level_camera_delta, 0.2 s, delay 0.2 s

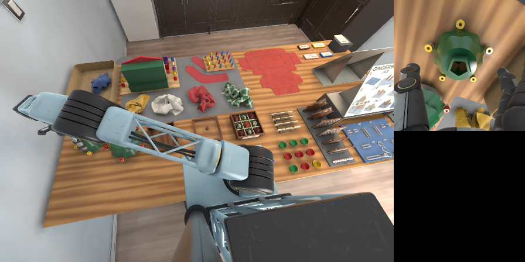R -685 772 345, -2 100 1, -51 -1 86, 152, tips 0 -94 176, 30 123 158, 0 91 178, -30 124 157. Base. Camera 1656, 0 90 43, 100 0 0

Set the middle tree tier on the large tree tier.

R501522500500500500498t500507500i500501499m500494500r500501499 B500500500
